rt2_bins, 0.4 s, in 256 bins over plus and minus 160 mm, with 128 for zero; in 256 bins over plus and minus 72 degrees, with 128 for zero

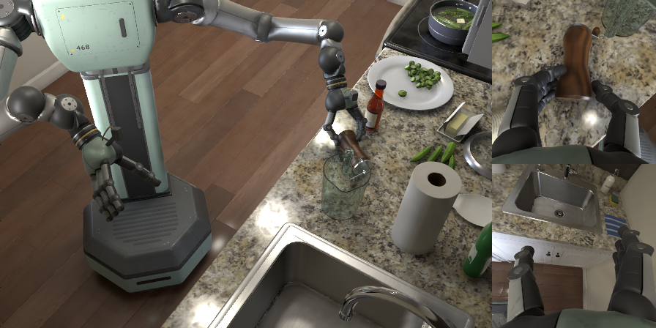R 665 45 243, 69 51 -52, 71 -60 35, 126, tips 0 -76 145, 23 74 147, 0 74 147, -23 74 147. L 412 657 44, 71 9 -70, 11 -99 -1, 52, tips 0 37 145, 23 -20 147, 0 -33 147, -23 -36 146. Camera 1427 126 1154, -65 14 -74, 21 98 1

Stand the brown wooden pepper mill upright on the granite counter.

0 128 128 128 128 128 128 0 128 128 128 128 128 128 128 128 128 128 128 128 128 128 128 128 128 128 107 128 137 128 128 114 128 128 120 128 128 119 129
